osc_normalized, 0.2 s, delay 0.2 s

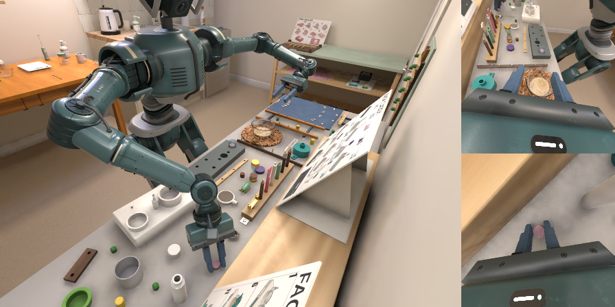R 545 -389 17, 36 -21 -91, -50 -87 1, 23. L 367 309 196, -21 -85 -48, -97 26 -3, 54. Base. Camera 741 -650 605, -44 68 -59, 82 57 4

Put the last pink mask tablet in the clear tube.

[0.001, 0.001, 0.222, 0.000, 0.000, 0.000, 1.00, 0.000, 0.000, 0.000, 0.000, 0.000, 0.000, 0.02, 0.000, 0.000, 0.000]
